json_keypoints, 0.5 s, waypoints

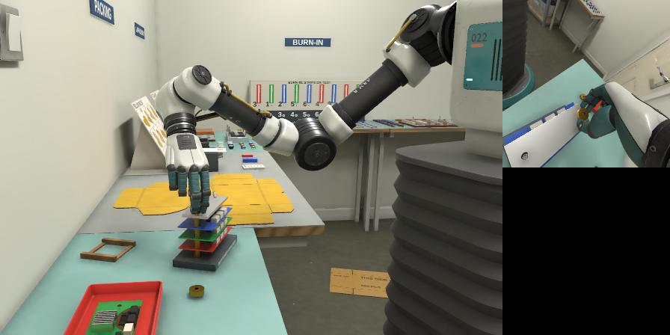R 500 -281 930, 0 0 -100, 12 99 0, 23, tips 15 27 124, 24 66 125, 6 64 126, -10 40 67, -22 39 60. Base. Camera 757 499 1190, -42 -88 -22, -90 43 0
{"arm": {"points": [500.2, -281.6, 1049.9, 497.7, -302.3, 929.8, 503.0, -259.8, 930.0], "thumb": [15.2, 27.5, 124.3], "index": [23.8, 66.5, 125.3], "middle": [6.0, 64.2, 125.7], "ring": [-9.8, 40.2, 66.6], "little": [-21.6, 38.7, 60.0]}, "base": [0.0, 0.0, 0.000]}

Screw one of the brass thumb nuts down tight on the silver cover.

{"arm": {"points": [500.4, -281.5, 1048.9, 494.1, -291.2, 928.9, 506.5, -272.2, 928.9], "thumb": [17.1, 49.7, 117.5], "index": [22.6, 53.1, 122.0], "middle": [6.0, 55.0, 121.5], "ring": [-9.7, 40.1, 60.8], "little": [-19.9, 39.2, 54.8]}, "base": [0.1, 0.1, 0.000]}
